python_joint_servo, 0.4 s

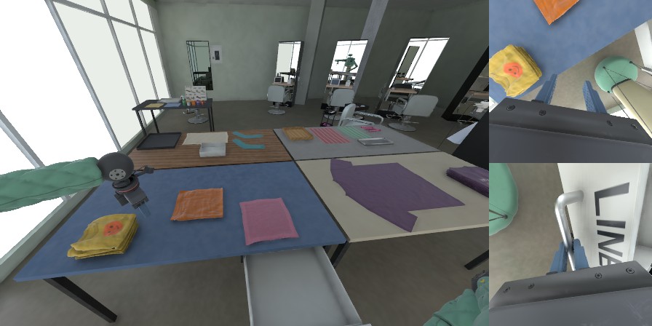R joints 32 59 -124 130 -33 -80 26, 218 -263 691, 58 0 -82, 82 0 58, 14. L joints 89 69 -94 129 82 -83 15, 608 318 1111, 9 -1 -100, -71 -70 -6, 50. Torso joints 816. Base. Head -7 33. Camera 149 -10 1595, 83 -10 -55, -12 -99 0
right.servo_j([0.559, 1.027, -2.167, 2.275, -0.569, -1.392, 0.462])
right.gripper.move(0.014)
left.servo_j([1.552, 1.197, -1.644, 2.246, 1.429, -1.453, 0.260])
left.gripper.move(0.050)
torso.move(0.816)
base.move(0.000, 0.000, 0.000)
head.move(-0.122, 0.575)

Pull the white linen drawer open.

right.servo_j([0.536, 1.028, -2.174, 2.281, -0.586, -1.406, 0.467])
right.gripper.move(0.000)
